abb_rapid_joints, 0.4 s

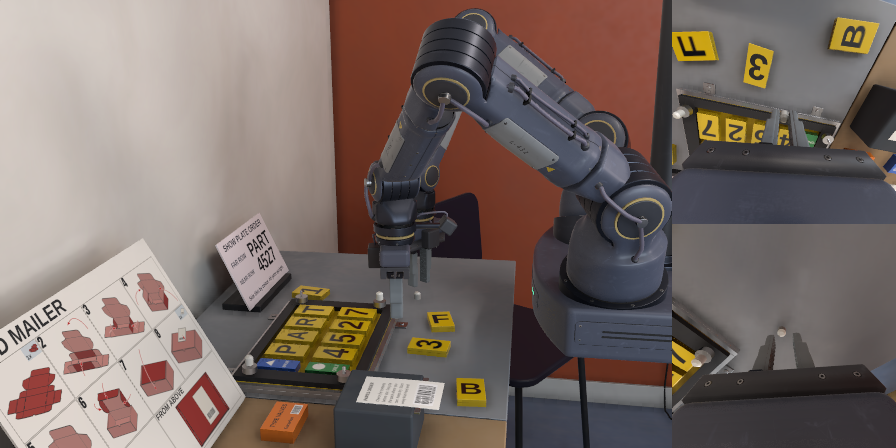R joints 10 48 15 115 -62 36 -86, 406 -168 845, -1 0 -100, -60 -80 0, 25. L joints 17 45 34 116 -62 50 -111, 403 136 904, -1 -1 -100, -13 99 -1, 13. Torso joints 575. Base. Camera 202 1341 1413, 23 -93 -28, -97 -23 -4
T_ROB_R: MoveAbsJ [9.9,47.9,14.6,114.8,-62.0,35.5,-86.0], vmax, fine, tool0;
T_ROB_R: g_MoveTo 25.0;
T_ROB_L: MoveAbsJ [17.2,44.9,34.4,115.6,-62.3,50.2,-110.7], vmax, fine, tool0;
T_ROB_L: g_MoveTo 12.8;
Set_torso [574.6];
Set_base [0.0,0.0,0.0];

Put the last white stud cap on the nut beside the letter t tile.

T_ROB_R: MoveAbsJ [9.1,50.2,13.6,113.8,-64.2,34.3,-84.6], vmax, fine, tool0;
T_ROB_L: MoveAbsJ [28.0,44.9,31.8,105.7,-59.5,50.6,-121.8], vmax, fine, tool0;
T_ROB_L: g_MoveTo 0.0;
